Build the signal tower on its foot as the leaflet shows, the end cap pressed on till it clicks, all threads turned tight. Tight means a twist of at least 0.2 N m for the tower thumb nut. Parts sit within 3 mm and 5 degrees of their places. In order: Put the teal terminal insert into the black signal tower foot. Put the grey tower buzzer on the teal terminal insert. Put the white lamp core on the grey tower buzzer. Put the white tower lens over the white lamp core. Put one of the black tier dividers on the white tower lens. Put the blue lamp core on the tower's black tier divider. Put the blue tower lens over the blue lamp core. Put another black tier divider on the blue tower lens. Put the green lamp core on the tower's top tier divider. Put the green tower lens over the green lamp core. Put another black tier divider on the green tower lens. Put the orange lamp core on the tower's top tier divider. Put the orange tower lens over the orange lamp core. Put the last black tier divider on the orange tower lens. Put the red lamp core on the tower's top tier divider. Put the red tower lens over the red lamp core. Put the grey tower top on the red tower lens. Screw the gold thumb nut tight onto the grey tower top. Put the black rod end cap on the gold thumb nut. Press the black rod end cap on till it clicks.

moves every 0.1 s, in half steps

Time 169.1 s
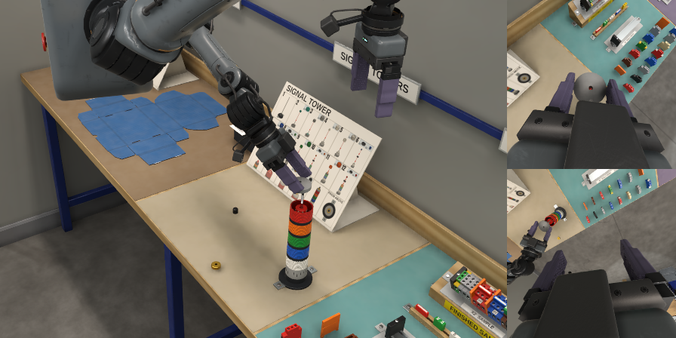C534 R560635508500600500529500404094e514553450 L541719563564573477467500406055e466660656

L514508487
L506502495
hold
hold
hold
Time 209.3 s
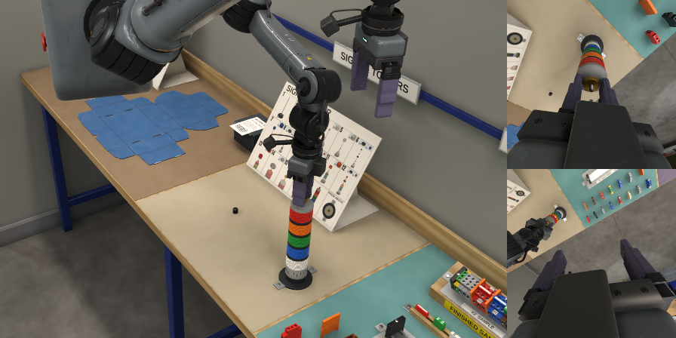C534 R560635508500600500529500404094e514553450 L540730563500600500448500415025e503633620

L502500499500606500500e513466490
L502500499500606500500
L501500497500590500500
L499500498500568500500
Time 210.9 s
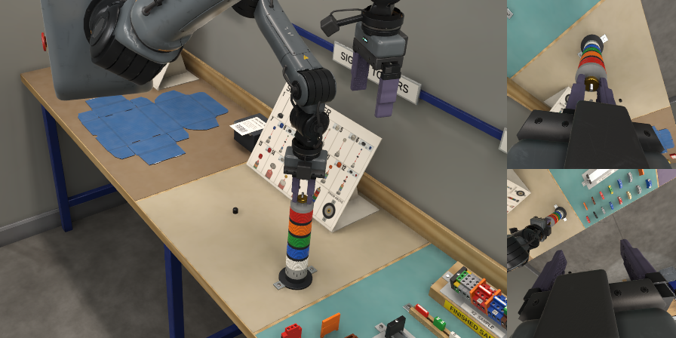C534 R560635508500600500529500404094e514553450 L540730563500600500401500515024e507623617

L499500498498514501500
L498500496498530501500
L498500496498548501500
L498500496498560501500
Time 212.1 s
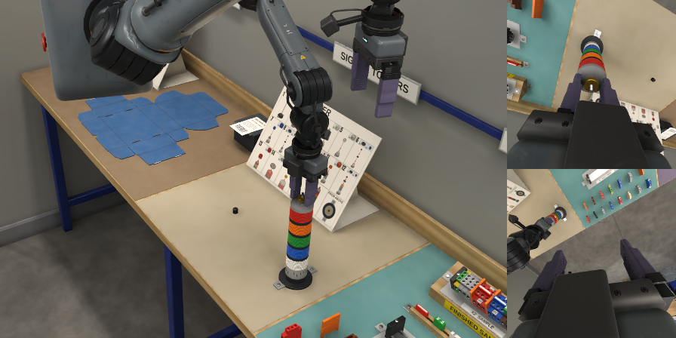C534 R560635508500600500529500404094e514553450 L540730563500600500425500566034e508617614

L500502500500442500500
L500500500500422500500
L501500502500414500500
L500500500500416500500
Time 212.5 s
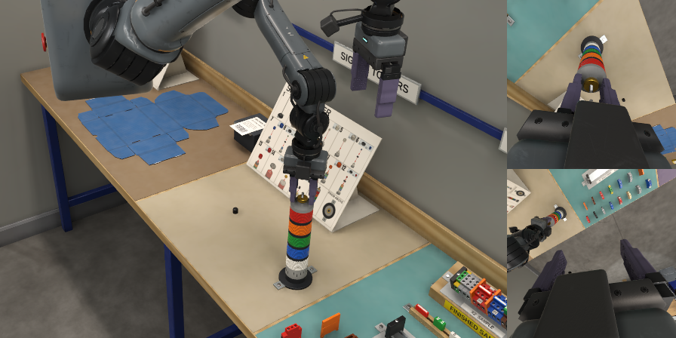C534 R560635508500600500529500404094e514553450 L540730563500600500401500513034e507623617

L498502501500422500500e494520507
L498502501500432500500
L500500500500460500500
L500500500501486502500
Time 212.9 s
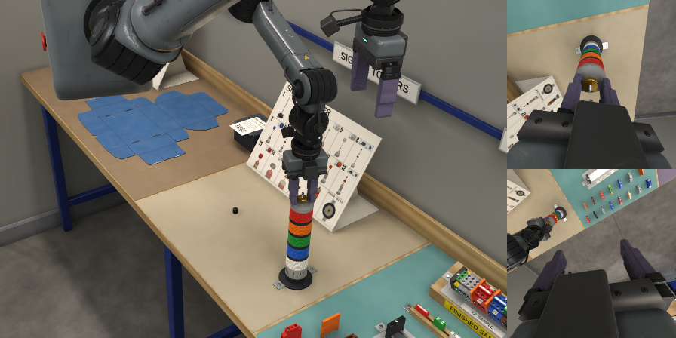C534 R560635508500600500529500404094e514553450 L539730563500600500404500473034e505627618

hold
L500500500
L500500500500502500479
hold
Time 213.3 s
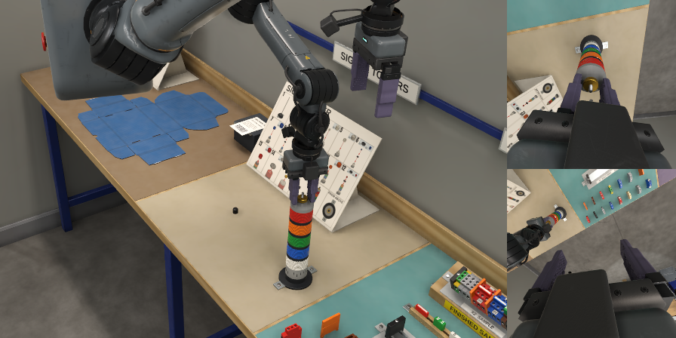C534 R560635508500600500529500404094e514553450 L540730563500600500404500473034e505627618

hold
hold
hold
hold
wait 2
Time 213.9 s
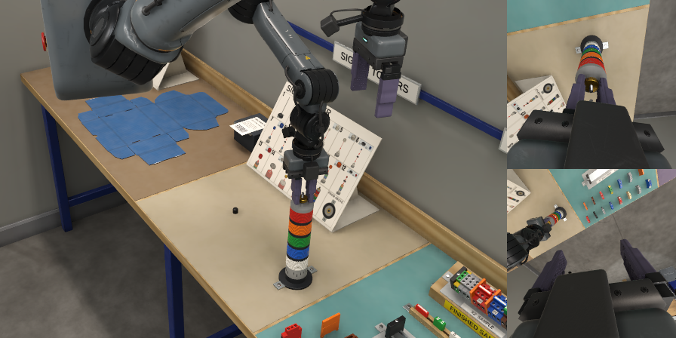C534 R560635508500600500529500404094e514553450 L540730563500600500404500473024e505627618

L498500501500516500500
L498500501500536500500
L500500500500566500500
L500500500500590500500
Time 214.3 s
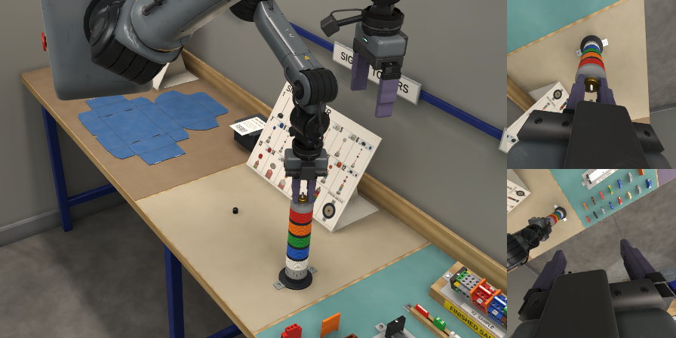C534 R560635508500600500529500404094e514553450 L540730563500600500400500501024e506625617

L500500500498600501500e509464487
L500500500498602501500
L500500500500602500500
L500498500500598500500e505482487
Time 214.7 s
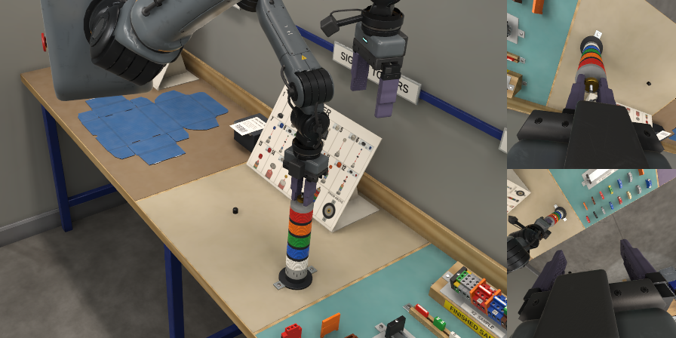C534 R560635508500600500529500404094e514553450 L540731563500600500429500570025e508617614

L500500500500474500500e498508505
hold
hold
hold
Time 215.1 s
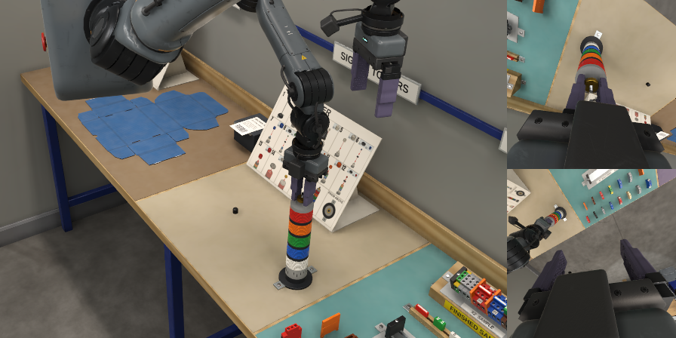C534 R560635508500600500529500404094e514553450 L539731563500600500421500562024e508618614

hold
L501500502500514500500
L501500502500530500500
L501498502500550500500
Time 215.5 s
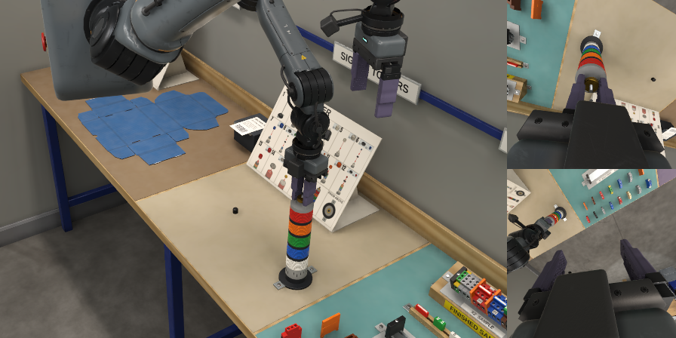C534 R560635508500600500529500404094e514553450 L540731563500600500431500572024e508618614

L500498500500566500500e502492495
L500498500500570500500
L500500500500564500510e501500497
L500500500500540500500
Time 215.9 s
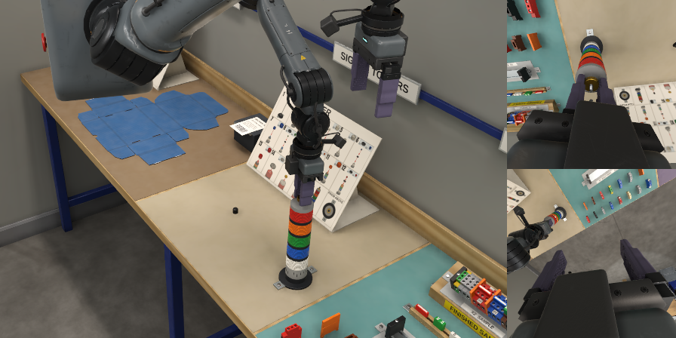C534 R560635508500600500529500404094e514553450 L540730563500600500468500595024e508616613

L500500500500516500500
hold
hold
hold
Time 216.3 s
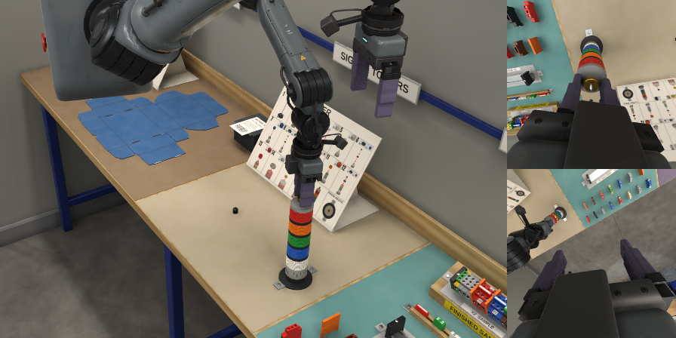C534 R560635508500600500529500404094e514553450 L540730563500600500475500597034e508616613

L500500500500498500500
L500500500500484500500
L500500500500464500500
L500500500500436500500
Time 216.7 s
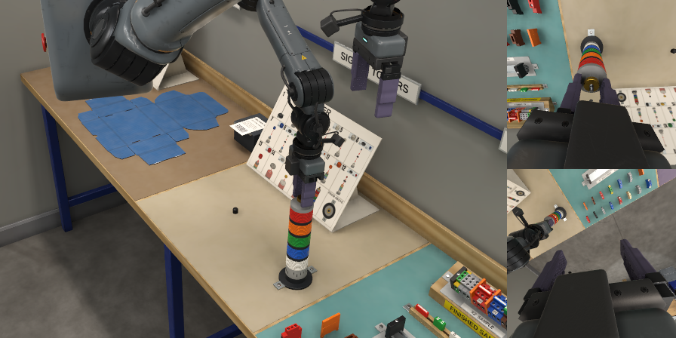C534 R560635508500600500529500404094e514553450 L540730563500600500462500592034e508618614

L498500501500410500500
L498500501502400499500
L500500500502400499500
L500500500500398500500
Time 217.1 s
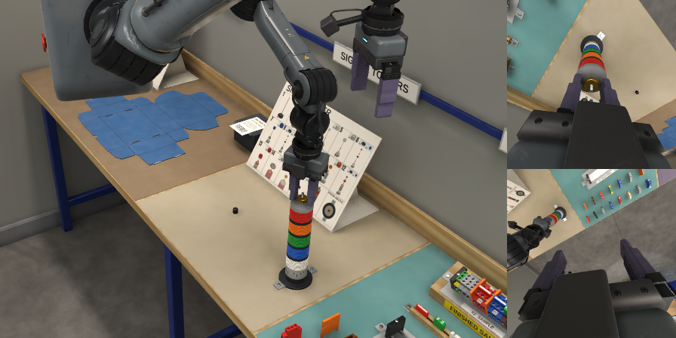C534 R560635508500600500529500404094e514553450 L540730563500600500410500544034e506625617

L500500500500400500500
L500502500500412500500
L500502500500428500500
L498500501500460500500e498506501
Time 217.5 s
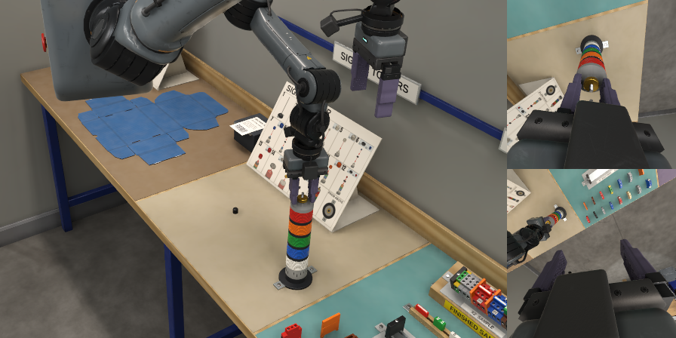C534 R560635508500600500529500404094e514553450 L540730563500600500402500479034e504632620

L499500498500488500500
hold
L500500500
L500498500500500500500
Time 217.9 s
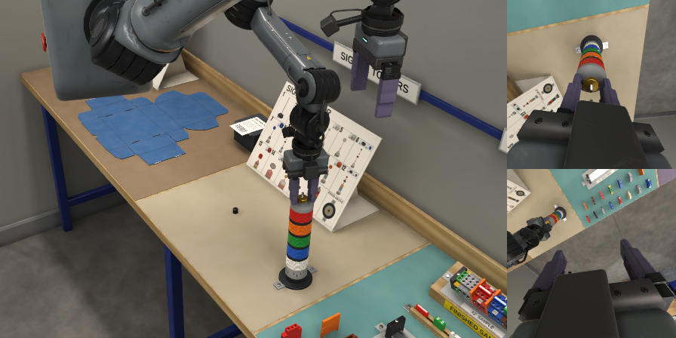C534 R560635508500600500529500404094e514553450 L540730563500600500404500473034e504631619

L500488500
L499474503500500500497
L493462514500494500497
L483464530500486500497e501472541
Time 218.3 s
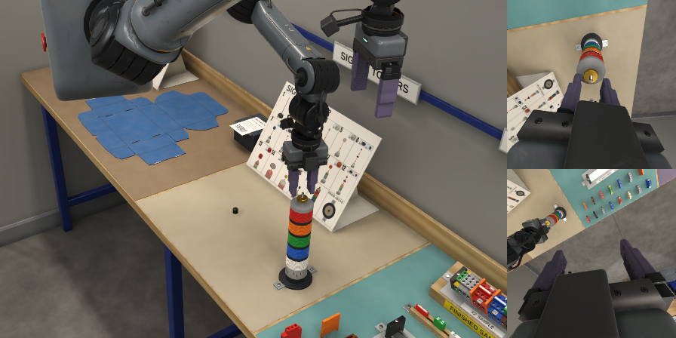C534 R560635508500600500529500404094e514553450 L539724565500600500405500470034e504629623

L470504551500480500500e493484553
L461546564500474500500e480514562
L454566569501470502500
L456568568500468500500
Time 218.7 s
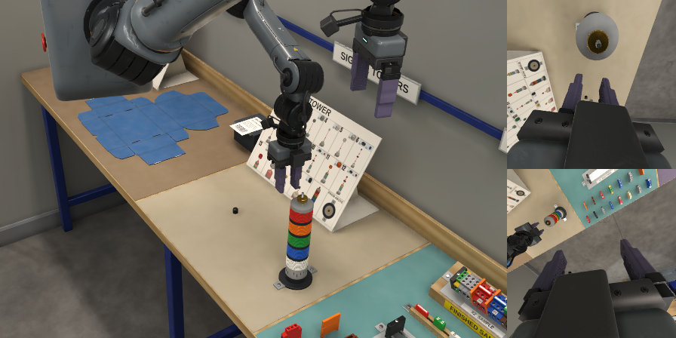C534 R560635508500600500529500404094e514553450 L530734579500600500413500451031e501630635

L459568569500470500500
L457568570500470500500e451548557
L457568570500470500500e449544553
L457568570500470500500
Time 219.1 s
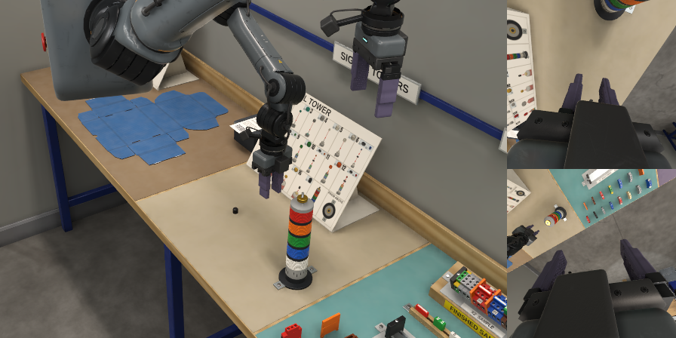C534 R560635508500600500529500404094e514553450 L521749595500600500427500432031e490640648

L459568569500470500500
L458568567500470500500
L457568570500470500500
L457566570500470500500
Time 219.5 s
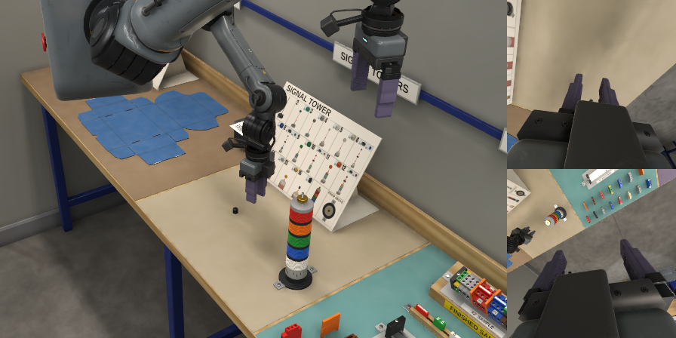C534 R560635508500600500529500404094e514553450 L512764610500600500445500417031e479647657

L457566570499470498500e452522530
L458568567499470498500e458520523
L462564561500472500500
L467558554500476500500
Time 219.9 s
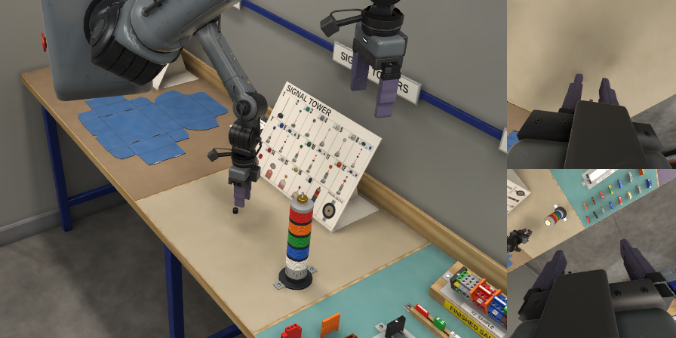C534 R560635508500600500529500404094e514553450 L504777623500600500462500407031e470653662

L474548545500480500500
L479538536500484500500
L489526520499490498500
L493516510500494500500
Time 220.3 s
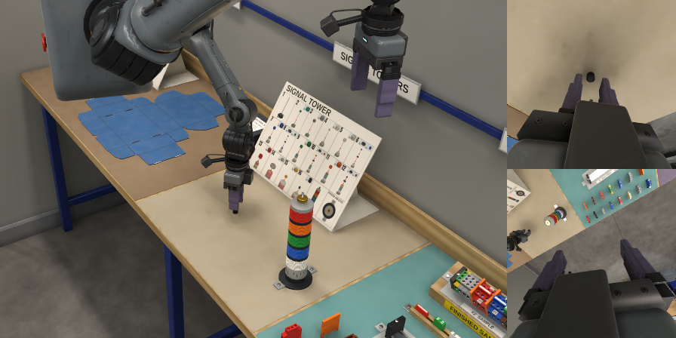C534 R560635508500600500529500404094e514553450 L499786631500600500475500403031e464657662

L497508503
hold
L500500500
hold
L500502500
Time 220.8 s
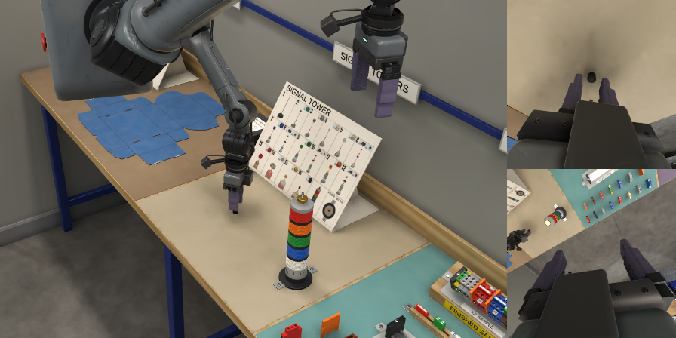C534 R560635508500600500529500404094e514553450 L499787631500600500475500403031e464657661

L500510500
L499520498
L499522498
L500518500501500497477
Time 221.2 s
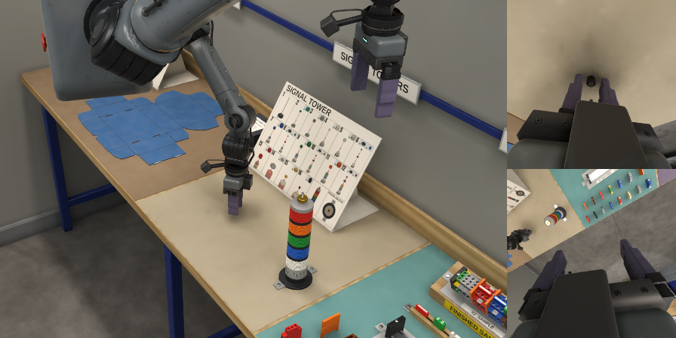C534 R560635508500600500529500404094e514553450 L499791631500600500475500403031e464660659

L501510502
L498504501500500500500
L500502500
hold
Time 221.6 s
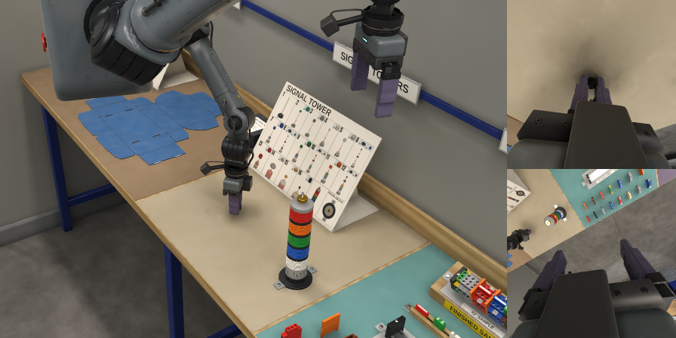C534 R560635508500600500529500404094e514553450 L498792631500600500475500403015e464660658

hold
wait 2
L500488500
L501474497
L505450496e504468529
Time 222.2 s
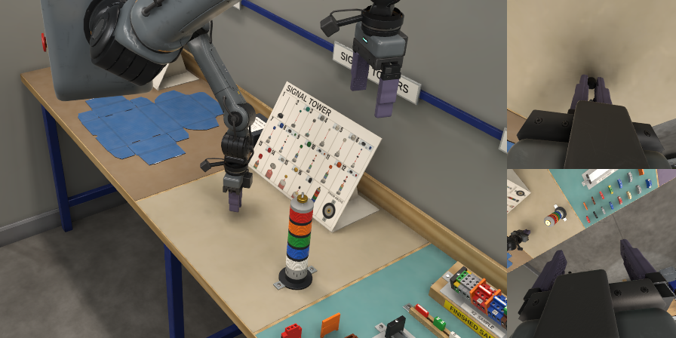C534 R560635508500600500529500404094e514553450 L498788631500600500475500403015e464659660

L511430484
L521422469
L530422449
L537424440
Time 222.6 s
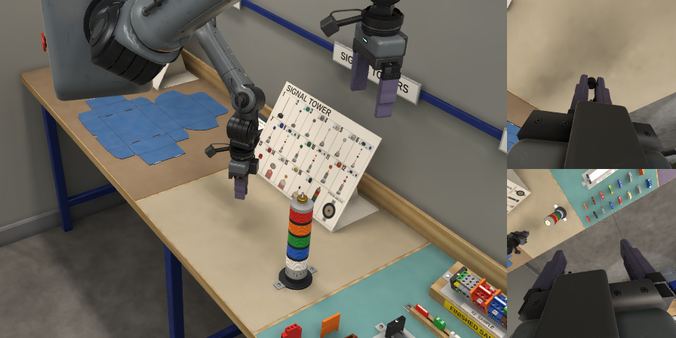C534 R560635508500600500529500404094e514553450 L503773624501600500475500403015e466651665

L538426439e540478486
L538428437
L540428438
L538428437
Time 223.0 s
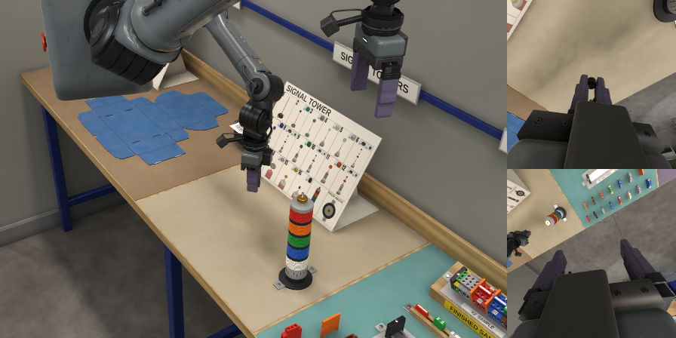C534 R560635508500600500529500404094e514553450 L512754609501600500475500403015e474647662

L538428439
L538428439e550476464
L538426437
L539426436e555462458
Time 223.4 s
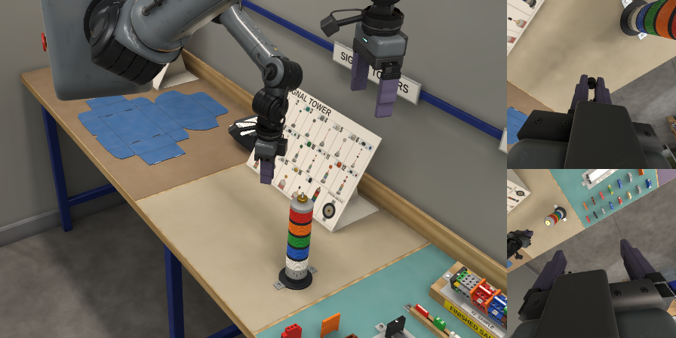C534 R560635508500600500529500404094e514553450 L520738595501600500475500403015e484642655

L538428437e566440451
L540430438e568424446
L538434439e558428443
L537448440e544448443
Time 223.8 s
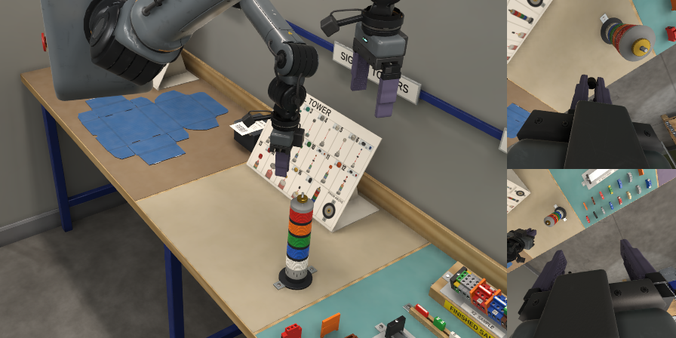C534 R560635508500600500529500404094e514553450 L529723581501600500475500403015e498627643

L536466442e537460440
L535484445e529478437
L534496448e520494438
L528508450e514506443
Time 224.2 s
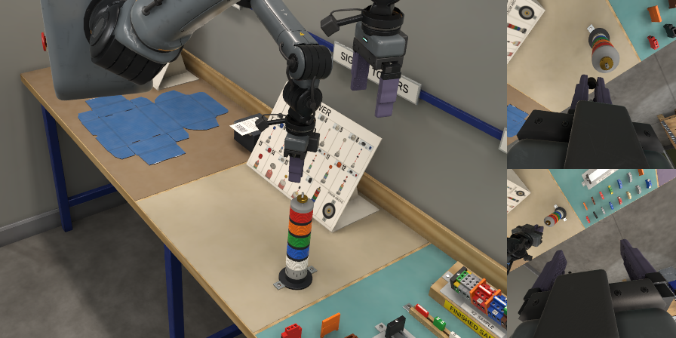C534 R560635508500600500529500404094e514553450 L536720569500600500475500403015e504622630

L525512458e510510449
L518510472e506508464
L512504484e504502479
L506502493
